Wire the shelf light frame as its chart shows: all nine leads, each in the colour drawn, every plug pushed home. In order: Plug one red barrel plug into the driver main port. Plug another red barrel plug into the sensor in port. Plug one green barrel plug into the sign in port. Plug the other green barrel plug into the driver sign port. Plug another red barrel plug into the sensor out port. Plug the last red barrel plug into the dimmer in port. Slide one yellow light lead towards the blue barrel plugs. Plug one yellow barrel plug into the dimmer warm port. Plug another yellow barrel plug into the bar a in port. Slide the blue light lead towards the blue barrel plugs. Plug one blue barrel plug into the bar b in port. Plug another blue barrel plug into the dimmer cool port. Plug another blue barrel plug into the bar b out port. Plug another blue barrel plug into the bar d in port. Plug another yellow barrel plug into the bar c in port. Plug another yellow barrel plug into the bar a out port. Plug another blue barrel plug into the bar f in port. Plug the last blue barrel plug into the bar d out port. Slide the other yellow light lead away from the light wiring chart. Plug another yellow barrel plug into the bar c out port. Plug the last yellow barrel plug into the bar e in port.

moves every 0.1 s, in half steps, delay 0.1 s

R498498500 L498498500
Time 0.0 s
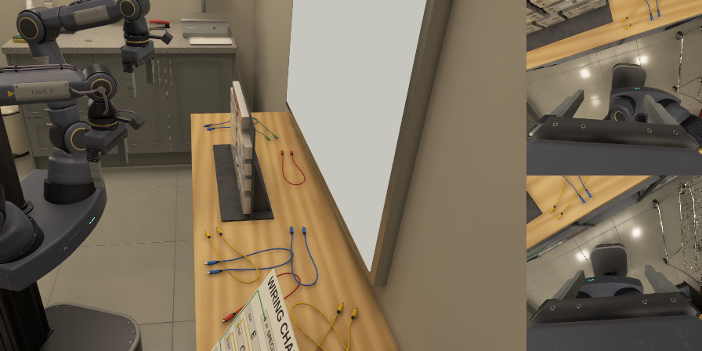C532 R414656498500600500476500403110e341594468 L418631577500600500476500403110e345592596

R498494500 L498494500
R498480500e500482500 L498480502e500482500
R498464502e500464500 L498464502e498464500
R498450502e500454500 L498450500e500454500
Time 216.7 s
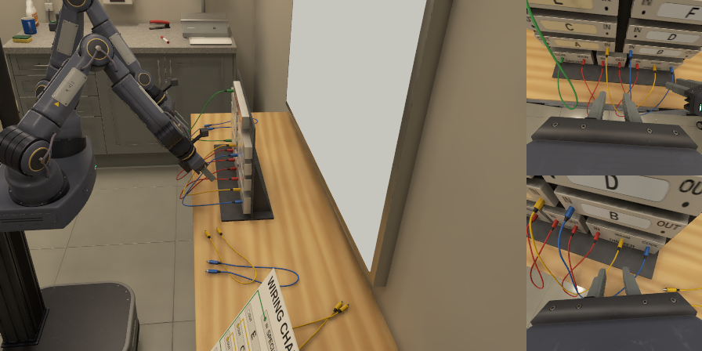C532 R465714595551581530551500414030e385607585 L440690639563577507511500401030e361579641

B507482500
B511472500
R499500494 B515464500
B519456500
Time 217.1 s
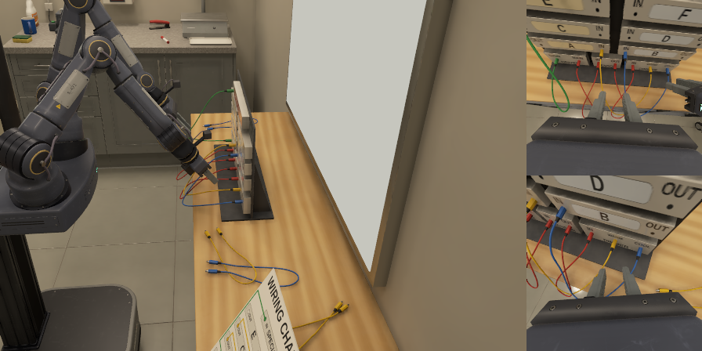C532 R469714588551581530551500414030e389607578 L444690632564577507511500401030e365579634

B521449500
B524443500
B526439500
B526437499
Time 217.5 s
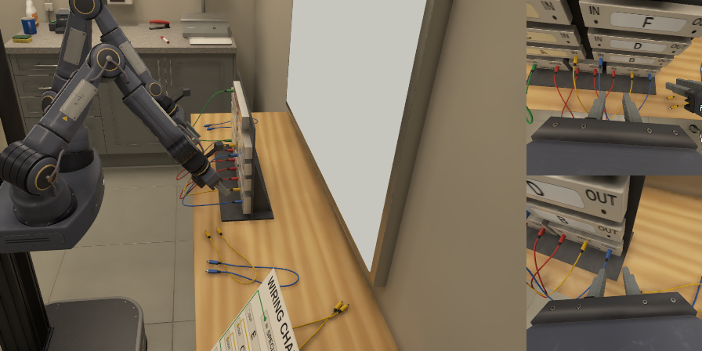C532 R480714569551581530551500414030e400607558 L455690613564577507511500401030e377579614

L498498500 B526436499
B527435500
B526438500
B524443500
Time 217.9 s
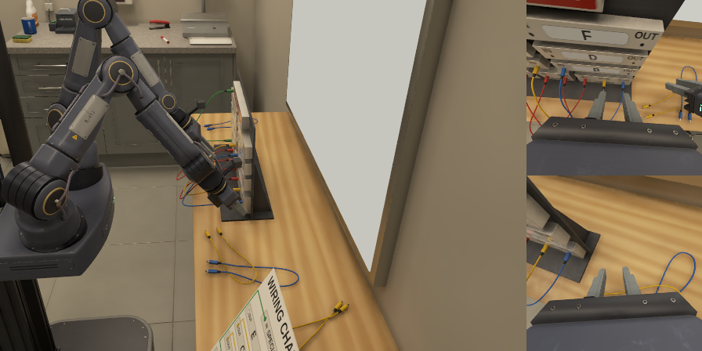C532 R495714543551581530551500414030e415607532 L470690587564577507511500401030e391579588

B523446500
B520452500
B516460499
B514468499
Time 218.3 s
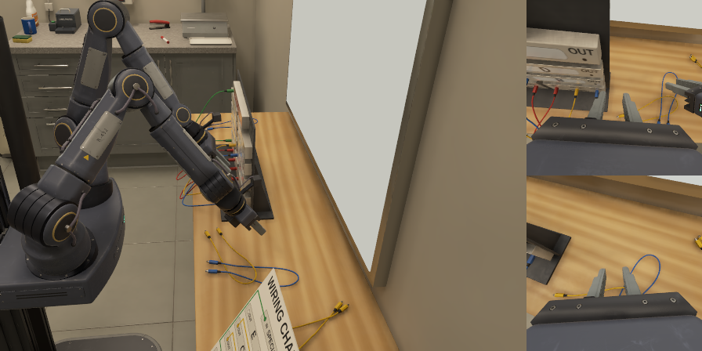C532 R507714520550581531551501414030e427607511 L483690564563577507511500401030e403579567

B510476500
B506486500
hold
hold
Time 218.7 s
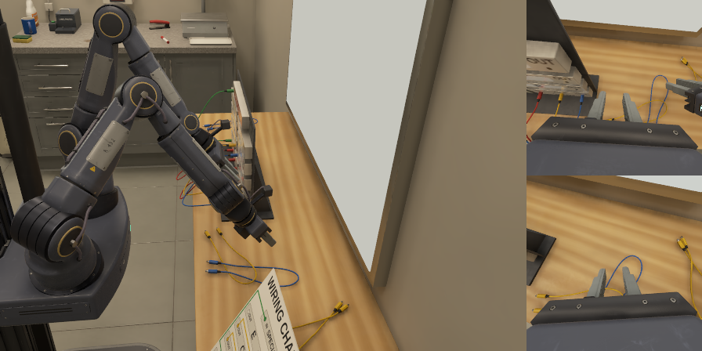C532 R513714510551581531551501414030e433607501 L489690554563577507511500401030e409579556

hold
hold
hold
R496500496500490500500 L496514518498494498500
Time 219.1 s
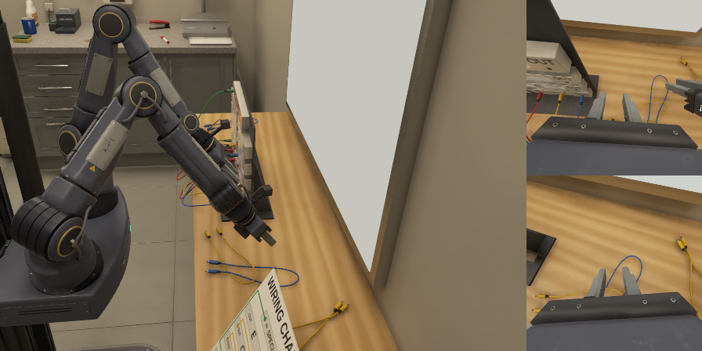C532 R513714510551581530551500414030e433607500 L488690555564577507511500401030e409579556

R492502495500478500500 L490528539495484493500
R489504493500462500500 L486544559493468489500
R487504493500450502500 L481552562495454487500
R485504488498444502500e541508472 L478548550497442492500
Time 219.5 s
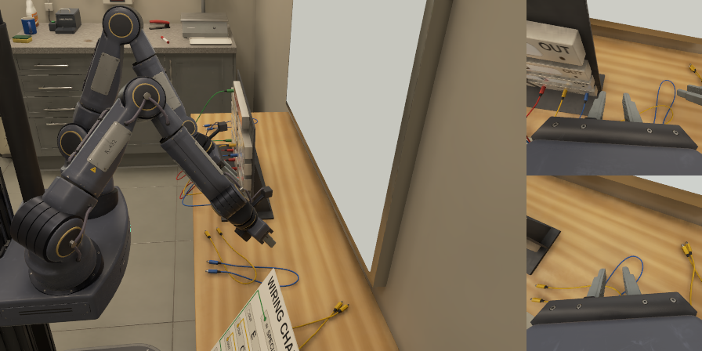C532 R512715510545581538564500423030e436607498 L487696562565575513523497403030e414582564

R483506488498442502500e539514476 L477534530498438496500
R481506486500442500500e541518474 L477522512500438500500
R483506486500440500500e541520474 L478516502500436502500
R483506488498440500500 L479510494500436504500
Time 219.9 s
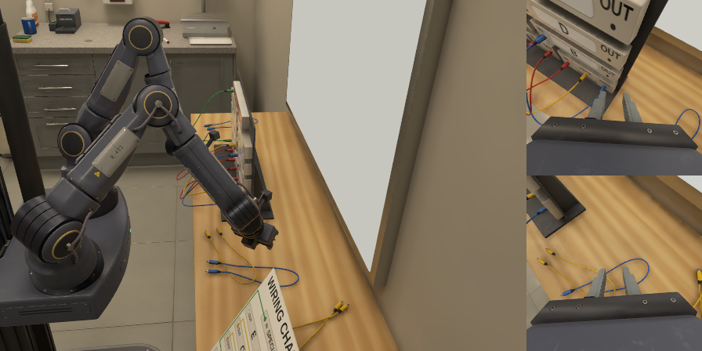C532 R509716507525582552590500456030e444609493 L483705570557573539562493422030e427588558

R483506490498440502500 L477508487499436506500e528516449
R481506490500442502500 L478506483497438508500
R479508492500442500500 L478504483495436508500
R475508493500440500500 L478504481495436508500
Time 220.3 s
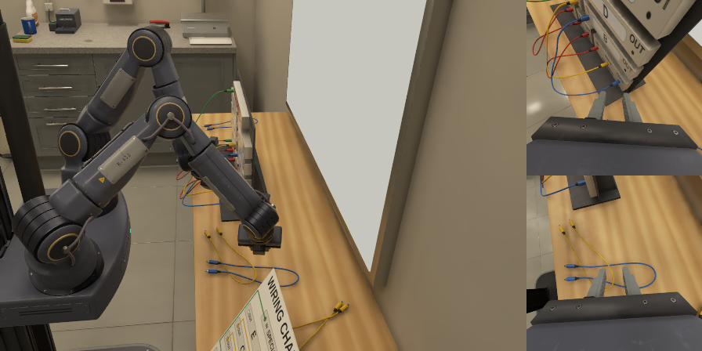C532 R506718505500582557600500499030e452614488 L478707568531575559591496459030e433591547

R472508497498440500500 L476506481493436505500
R472510499498440500500 L476506481493436505500
R470510499500442498500 L478506483493436505500
R466512500502440500500 L480506482494436503500
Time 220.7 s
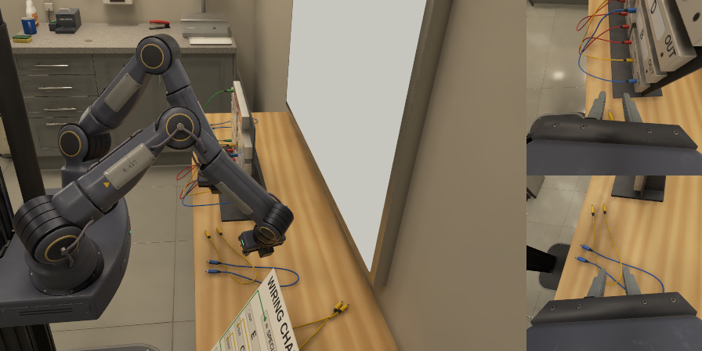C532 R500720504476583551590500543030e456620487 L474708564498578563600499505030e438595546

R463512504500442500500 L478504481494438501500
R461512506500442500500e499530524 L478504481492438501500
R461512506500442500500 L480504484492438501500
R459514508500440502500 L480506484492436499500
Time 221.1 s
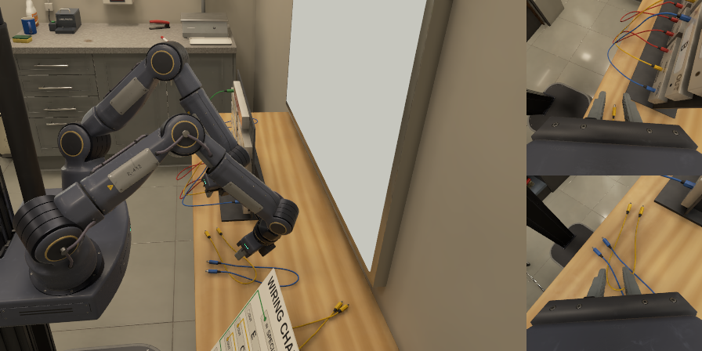C532 R493723505457583536564500577030e457625490 L470709560469581550587502550030e443600549

R457514509500440502500 L478506481492436499500e512518556
R457514509500444502500 L480504482492440497500e508522577
R459512510500450500500 L482504484494444497500e501522581
R469510507500464500500 L485502488496458498500e497518562
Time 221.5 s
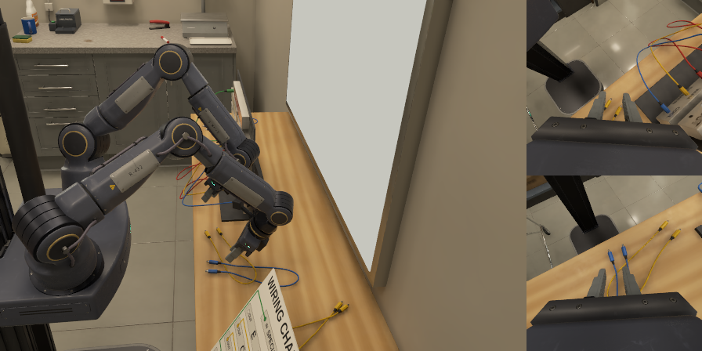C532 R484726507445582514525500597030e455630497 L466710556452583526555506583030e445603560

R481504504502476500500 L491500491496474498500e497512544
R490502501 L495500493498488500500e499508524
R496500500500496500500 L496500498500496500500
R498500498
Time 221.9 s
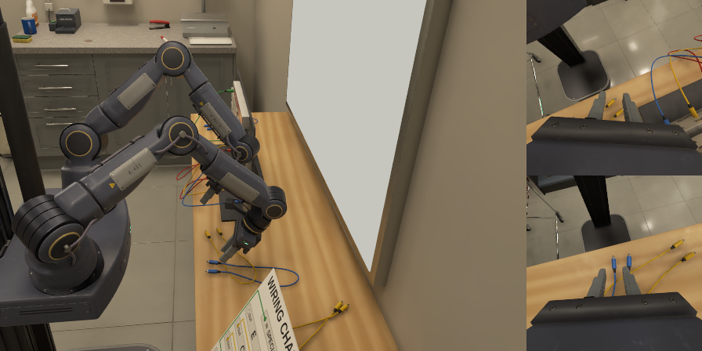C532 R480728508443582503505499600030e452631500 L464711555448584513535507593030e444606569

hold
hold
R490514497
R480530498
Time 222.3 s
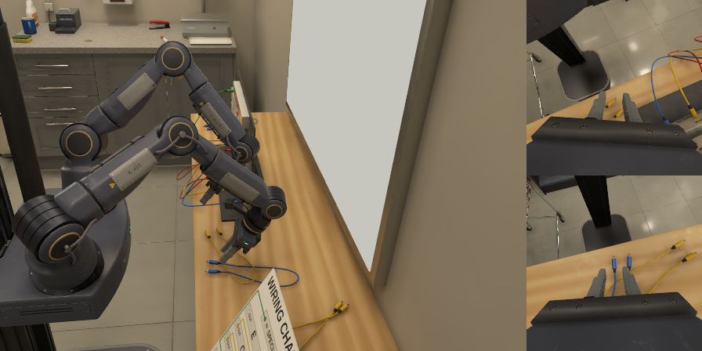C532 R480728508443582503505500600030e452631501 L464711555448584513535507593030e444606570

R474542499
R474544499500498500500
R478538498
R482530498
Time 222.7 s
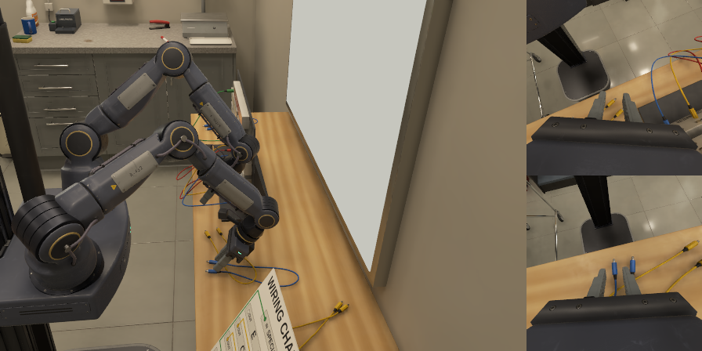C532 R475737508443582502504500600030e451634502 L464711555448584513535507593030e444606570

R488524499
R492520499500500500470
hold
R498504498
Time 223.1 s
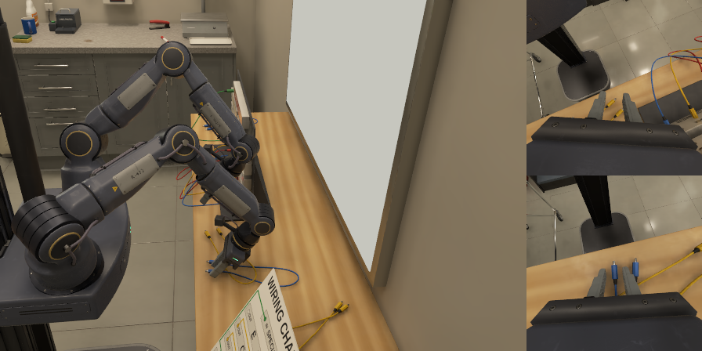C532 R473742508442582502504500600030e452638504 L464711555448584513535507593030e444606570

hold
hold
hold
R498496496 L496496498
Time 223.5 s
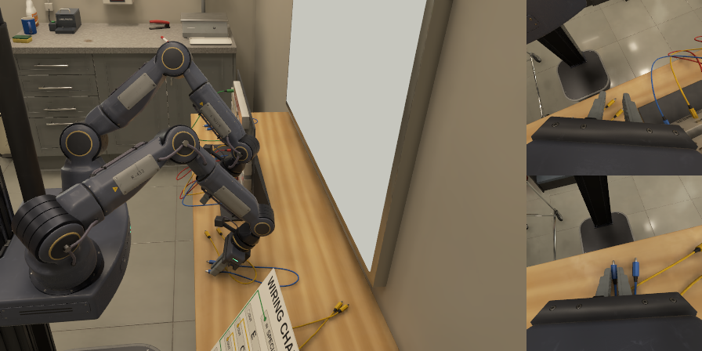C532 R473742508443582502504500600010e452638504 L464711555448584513535507593030e444606570

R504486486500502498500 L491478493500494500500e491494513
R509474473 L484454484500486502500e478486522
R515468459498504496500 L480430464500478504500e472476515
R518472448494504495500 L485422436502472504500e477482512
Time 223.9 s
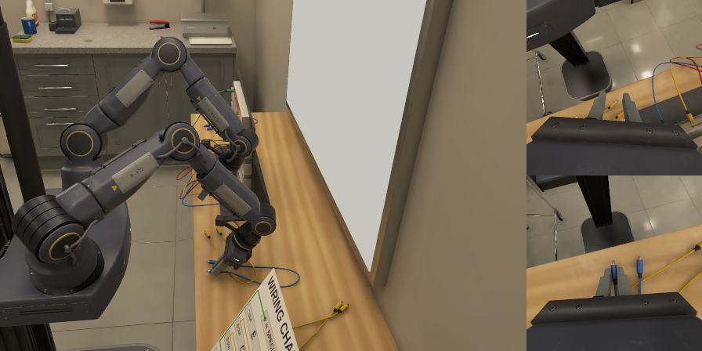C532 R474739504443582503505500600010e452635502 L462705553447584510529507595030e441604572

R528476429493506491500 L508440408504472502500e507512509
R534484411489506489500 L532474391506474503500e544552503
R544484396485508486500 L549512387506482503500e571574480
R544488390485508486500 L551544399506490501500e577586462
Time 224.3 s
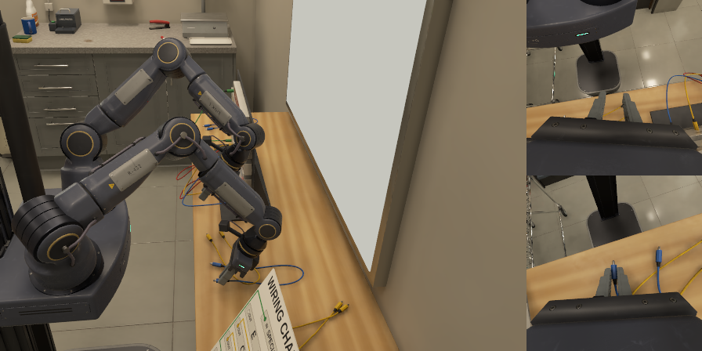C532 R481735488450586500510506599010e454631498 L466695533444583501510505599030e442606573

R542488394485506486500 L545576420504500500500e572590450
R537490403485504486500 L536598444504506500500e563590442
R526490428489504491500 L528608467504512500500
R515492453492502495500 L520606482502514500500
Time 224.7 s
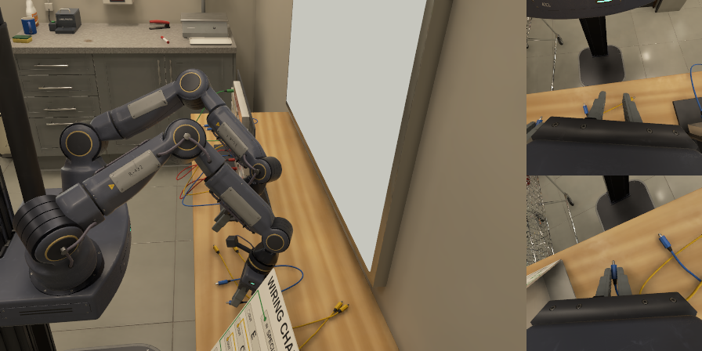C532 R490732466458591493516515598010e458629492 L475712518443582505510501599030e457624563

R507496477 L513584491502512498500
R501498494498500498500 L506554499502508498500
L502526500
hold
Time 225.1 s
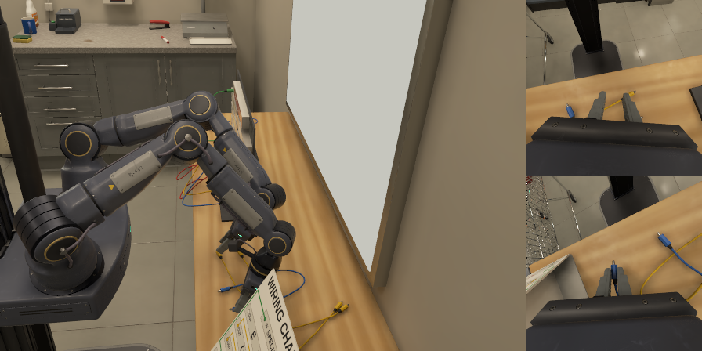C532 R492732462460591491517517597010e459629491 L478727516443582510518500598030e463637556

hold
R500500500
hold
hold
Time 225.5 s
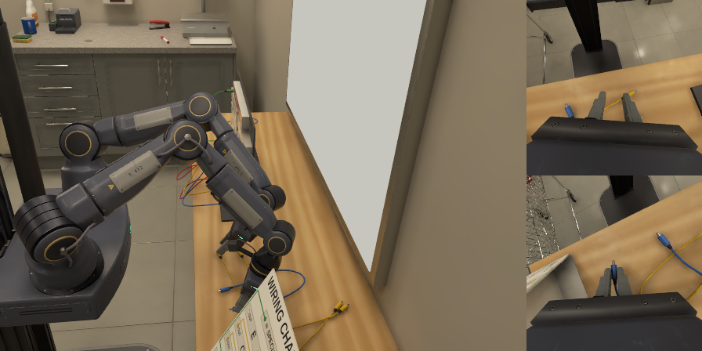C532 R492732462460591491517517597010e459629491 L478728516443582510518500598030e463638556

hold
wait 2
R497476506508502499500 L512504481500490500500
R497448512517502496500 L530510461500476498500
R498420516525502495500 L543512438500460496500e512554483
